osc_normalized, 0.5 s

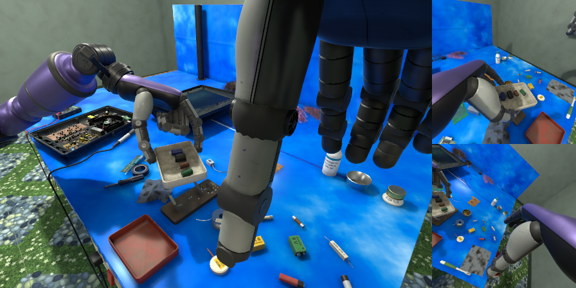R 674 -255 365, 0 0 -100, 100 0 0, 168, tips 26 -18 216, 37 182 218, 7 183 219, -22 184 213, -49 181 180. L 788 150 167, -22 -57 -79, -92 39 -3, 69, tips 26 -17 218, 26 -146 219, 11 -79 109, -18 -75 98, -39 -73 89. Camera 480 -330 516, 60 62 -51, 71 -70 -1

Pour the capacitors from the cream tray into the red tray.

[0.000, 0.000, 0.000, 0.000, 0.000, 0.000, -1.00, 0.000, 0.000, 0.000, 0.000, 0.000, 0.000, 0.000, 0.000, 0.000, 0.000, 0.000, 0.000, 0.000, 0.000, 0.000, -0.537, 0.260, -0.165, 0.449, -0.224, -0.118, 0.35, 0.000, 0.000, 0.000, 0.000, 0.000, 0.000, 0.000, 0.000, 0.000, 0.000, 0.000, 0.000, 0.000, 0.000, 0.000]
